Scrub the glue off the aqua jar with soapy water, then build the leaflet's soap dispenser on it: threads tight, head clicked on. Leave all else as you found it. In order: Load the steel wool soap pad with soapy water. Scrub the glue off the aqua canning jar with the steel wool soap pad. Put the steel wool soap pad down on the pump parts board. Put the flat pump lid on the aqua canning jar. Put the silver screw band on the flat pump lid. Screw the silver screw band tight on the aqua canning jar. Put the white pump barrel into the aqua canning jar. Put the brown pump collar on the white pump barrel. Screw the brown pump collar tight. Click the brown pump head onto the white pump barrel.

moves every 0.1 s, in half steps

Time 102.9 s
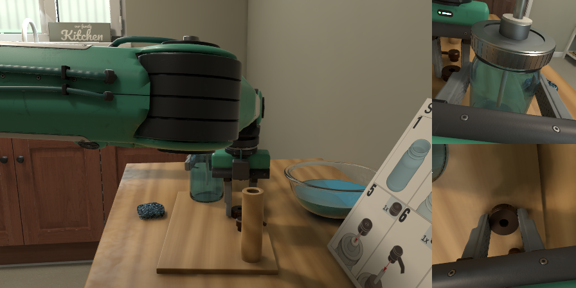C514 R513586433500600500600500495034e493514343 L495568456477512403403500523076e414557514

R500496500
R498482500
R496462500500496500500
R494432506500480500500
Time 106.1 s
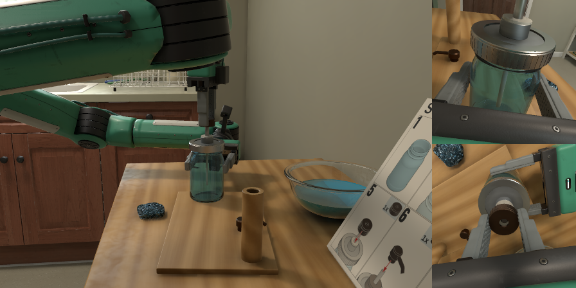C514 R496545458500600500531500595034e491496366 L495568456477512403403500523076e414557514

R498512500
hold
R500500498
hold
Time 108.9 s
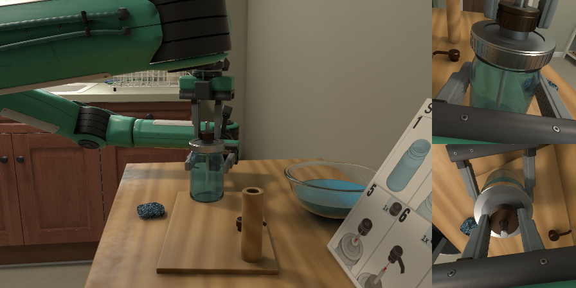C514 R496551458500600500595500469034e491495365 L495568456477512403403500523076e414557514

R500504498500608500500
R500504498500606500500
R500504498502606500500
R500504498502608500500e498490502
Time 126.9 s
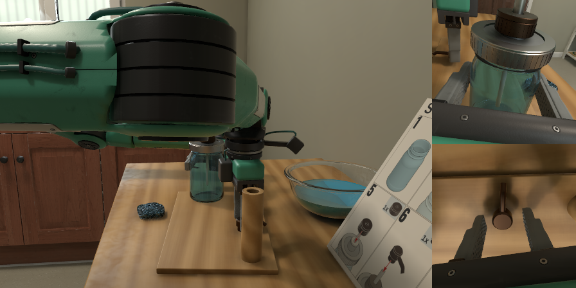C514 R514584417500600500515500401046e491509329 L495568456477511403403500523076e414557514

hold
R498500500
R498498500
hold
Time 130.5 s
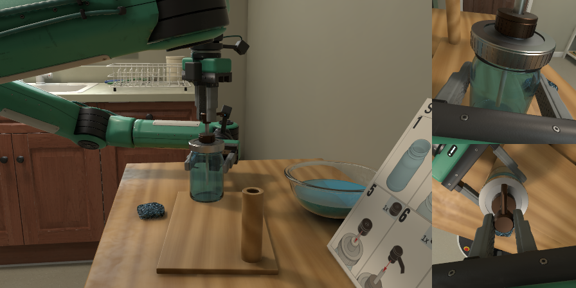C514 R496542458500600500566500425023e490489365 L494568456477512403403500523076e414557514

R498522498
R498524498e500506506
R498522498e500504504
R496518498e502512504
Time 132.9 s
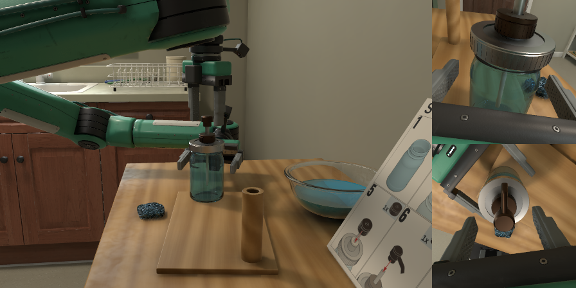C514 R496543458500600500566500425070e489489365 L494568456477512403403500523110e414557514

hold
R498492498 L498498504
R498474498 L501496518
R498448498 L507488536
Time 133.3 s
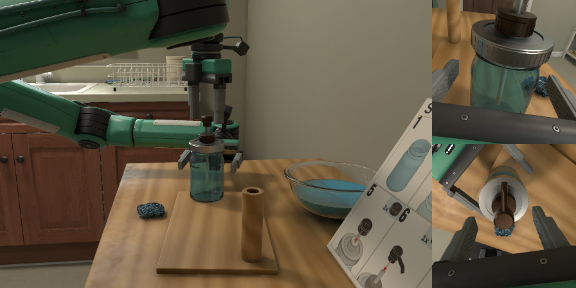C514 R496541458500600500566500425070e489488365 L495568458477512403403500523110e414556514

R498420498 L511474559
R498412498 L514462573
R496430500 L514450575
R498456500 L513450563
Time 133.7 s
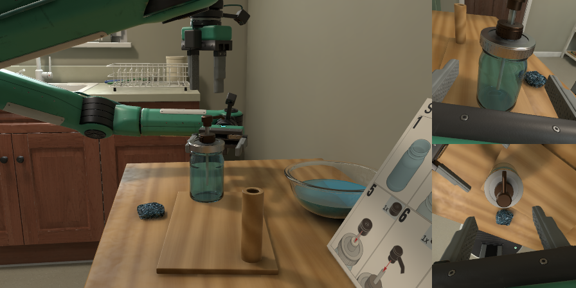C514 R496525458500600500566500425070e487481366 L498560473477512403403500523110e418548515

R498480498 L507462542
L504476522
L499488508
hold
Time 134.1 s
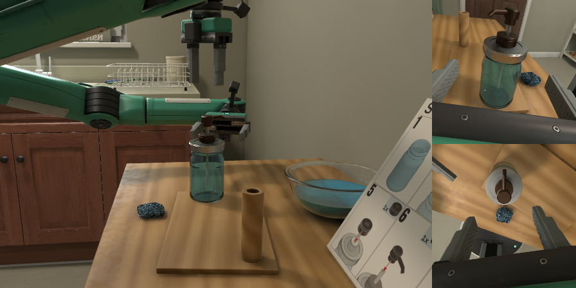C514 R496522458500600500566500425070e486479366 L500555480477512403403500523110e421542514

L496498498
hold
hold
hold
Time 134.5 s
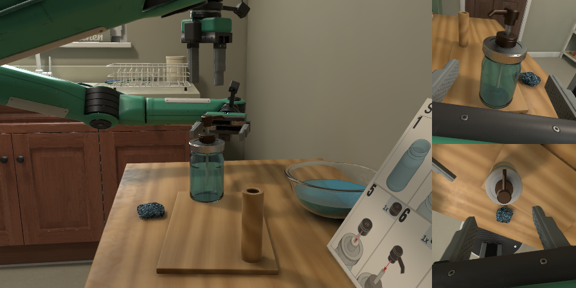C514 R496522458500600500566500425070e486479366 L500555480477512403403500523110e421542514

hold
hold
hold
hold
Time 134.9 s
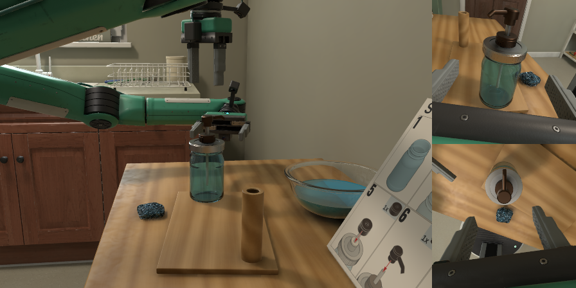C514 R496522458500600500566500425070e486479366 L500555480477512403403500523110e421542514

hold
hold
hold
hold
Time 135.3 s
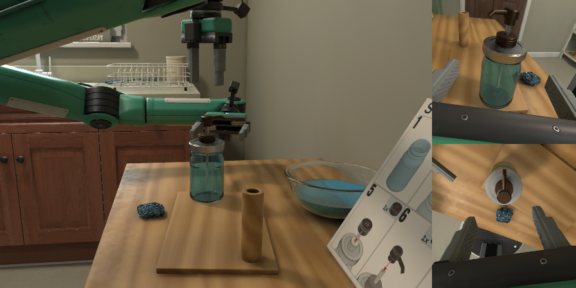C514 R496522458500600500566500425070e486479366 L500555480477512403403500523110e421542514

hold
hold
hold
hold
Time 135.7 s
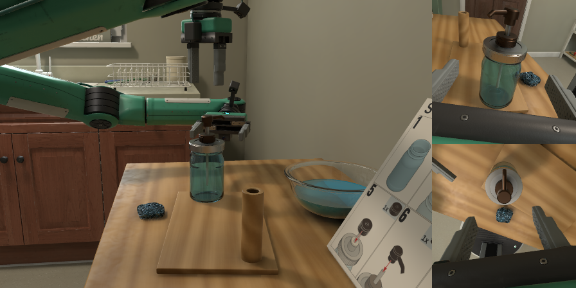C514 R496522458500600500566500425070e486479366 L500555480477512403403500523110e421542514

done
